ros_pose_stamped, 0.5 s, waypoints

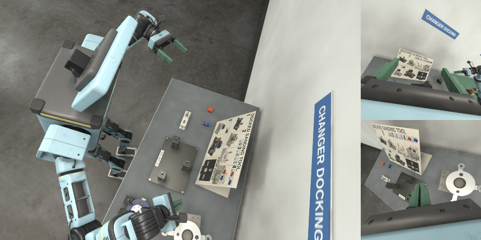R 512 -392 329, 48 40 -78, 42 -88 -20, 2. L 421 190 496, 84 -51 -21, -45 -85 25, 110. Base. Camera 461 -457 1154, 2 45 -89, 99 12 8
right_pose: {position: {x: 0.5124, y: -0.3921, z: 0.3291}, orientation: {x: -0.927, y: -0.176, z: -0.288, w: 0.163}}
right_gripper: {position: 0.0024}
left_pose: {position: {x: 0.4212, y: 0.1898, z: 0.4959}, orientation: {x: 0.769, y: -0.109, z: 0.579, w: 0.247}}
left_gripper: {position: 0.1100}
base: {forward: 0.0000, left: 0.0000, turn_left: 0.000}

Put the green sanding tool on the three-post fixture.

right_pose: {position: {x: 0.5626, y: -0.4740, z: 0.2148}, orientation: {x: -0.995, y: -0.009, z: -0.087, w: 0.045}}
right_gripper: {position: 0.0062}
left_pose: {position: {x: 0.4213, y: 0.1897, z: 0.4960}, orientation: {x: 0.769, y: -0.109, z: 0.579, w: 0.247}}
base: {forward: -0.0001, left: 0.0000, turn_left: 0.000}
